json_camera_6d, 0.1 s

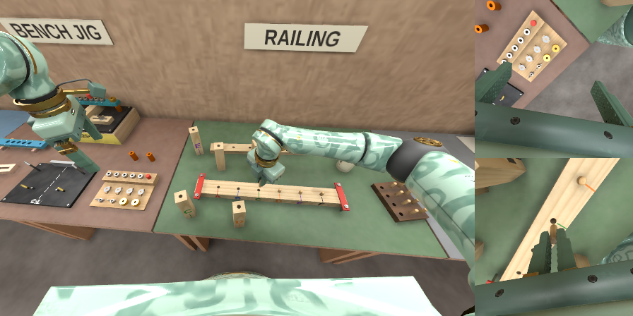R 83 79 570, 0 62 78, 65 59 -47, 10. L -360 -20 414, 0 63 77, 42 70 -57, 110. Base. Head -1 52. Camera 1417, 0 -62 -78
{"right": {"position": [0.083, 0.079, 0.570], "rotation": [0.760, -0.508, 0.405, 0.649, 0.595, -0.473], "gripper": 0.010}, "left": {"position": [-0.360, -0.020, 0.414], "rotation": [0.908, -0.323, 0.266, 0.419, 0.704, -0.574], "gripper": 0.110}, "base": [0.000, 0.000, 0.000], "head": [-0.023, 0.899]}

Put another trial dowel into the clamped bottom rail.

{"right": {"position": [0.082, 0.081, 0.572], "rotation": [0.760, -0.508, 0.404, 0.649, 0.595, -0.474], "gripper": 0.000}, "left": {"position": [-0.360, -0.020, 0.414], "rotation": [0.908, -0.323, 0.266, 0.419, 0.704, -0.574], "gripper": 0.110}, "base": [0.000, 0.000, 0.000], "head": [-0.023, 0.899]}
